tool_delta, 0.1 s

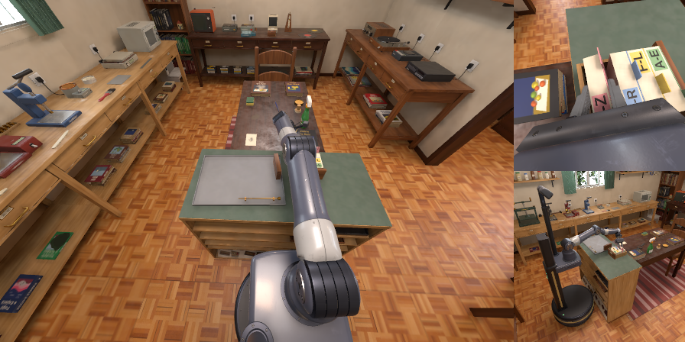R 271 661 679, 68 71 -18, -2 -22 -97, 33. Base. Head 1 51. Camera 1598, 0 78 62, 100 0 0

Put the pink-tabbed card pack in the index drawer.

R500501500500500500492 B500500500 E500499
